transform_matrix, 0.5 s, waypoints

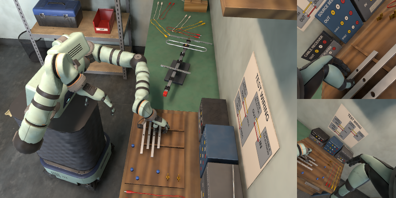R 483 -266 454, 0 0 -100, 100 0 0, 81, tips 13 -10 103, 18 89 104, 3 90 105. L 649 -25 31, 0 0 -100, -98 -21 0, 21, tips 12 -23 104, 17 -56 105, 3 -56 105. Base. Camera 814 -737 1134, -20 62 -76, 95 30 -1
right matrix: 0.002 1.000 -0.003 0.483 1.000 -0.002 0.003 -0.266 0.003 -0.003 -1.000 0.454; gripper: 0.081; thumb: 0.013 -0.010 0.103; index: 0.018 0.089 0.104; middle: 0.003 0.090 0.105
left matrix: 0.213 -0.977 0.004 0.649 -0.977 -0.213 0.001 -0.025 0.000 -0.004 -1.000 0.031; gripper: 0.021; thumb: 0.012 -0.023 0.104; index: 0.017 -0.056 0.105; middle: 0.003 -0.056 0.105
base: 0.000 0.000 0.000

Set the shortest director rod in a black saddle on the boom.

left matrix: 0.213 -0.977 0.003 0.649 -0.977 -0.213 0.001 -0.025 0.000 -0.004 -1.000 0.030; gripper: 0.013; thumb: 0.013 -0.027 0.105; index: 0.017 -0.053 0.106; middle: 0.003 -0.051 0.105
